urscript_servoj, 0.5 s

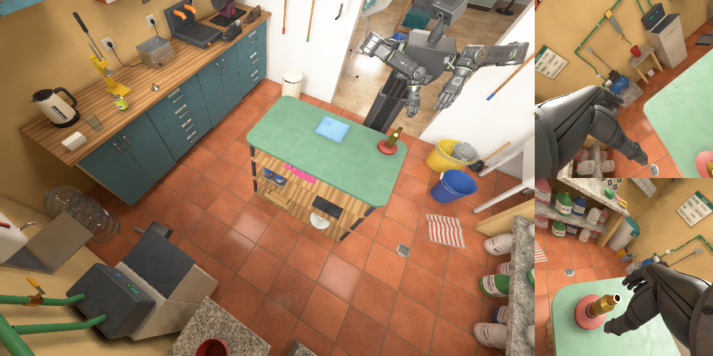R joints 119 27 -112 129 66 -59 84, 416 5 1134, 0 0 -100, 88 47 0, 66, tips 12 0 105, 18 79 105, 4 79 105, -11 79 102, -23 79 90. L joints 131 18 -107 74 -78 71 -134, 590 33 1349, 0 0 -100, -99 17 0, 81, tips 13 10 103, 18 -89 104, 3 -90 105, -11 -90 102, -24 -88 86. Torso joints 820. Base. Camera 1669 -403 2045, -49 -19 -85, -36 93 0
servoj([2.0782, 0.4767, -1.9466, 2.2553, 1.1596, -1.0283, 1.4712]) # right
rq_move(46) # right
set_thumb([0.012, 0.000, 0.105]) # right
set_index([0.018, 0.079, 0.105]) # right
set_middle([0.004, 0.079, 0.105]) # right
set_ring([-0.011, 0.079, 0.102]) # right
set_little([-0.023, 0.079, 0.090]) # right
servoj([2.2821, 0.3098, -1.8679, 1.2961, -1.3645, 1.2437, -2.3383]) # left
rq_move(0) # left
set_thumb([0.013, 0.010, 0.103]) # left
set_index([0.018, -0.089, 0.104]) # left
set_middle([0.003, -0.090, 0.105]) # left
set_ring([-0.011, -0.090, 0.102]) # left
set_little([-0.024, -0.088, 0.086]) # left
set_torso([0.820])
set_base([0.000, 0.000, 0.0000])

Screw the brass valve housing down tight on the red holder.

halt
